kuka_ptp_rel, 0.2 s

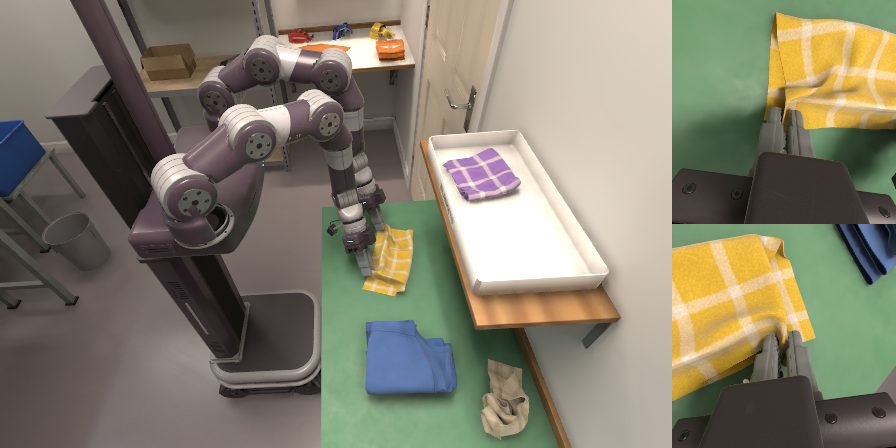R joints -33 69 16 90 106 -38 -51, 418 -114 786, 23 -56 -80, -45 -79 42, 11. L joints -8 60 28 90 -44 -28 34, 471 59 784, 32 -37 -87, -35 -90 26, 8. Torso joints 776. Base. Camera 375 -733 1653, -4 68 -73, 100 -2 -7

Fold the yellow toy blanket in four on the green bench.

R: PTP_REL {A1 0.53, A2 -1.59, A3 1.26, A4 1.66, A5 -2.30, A6 0.34, A7 2.15}
R: GRIP(34.2)
L: PTP_REL {A1 -0.07, A2 -1.66, A3 1.35, A4 -0.01, A5 4.75, A6 1.71, A7 -3.91}
L: GRIP(26.1)
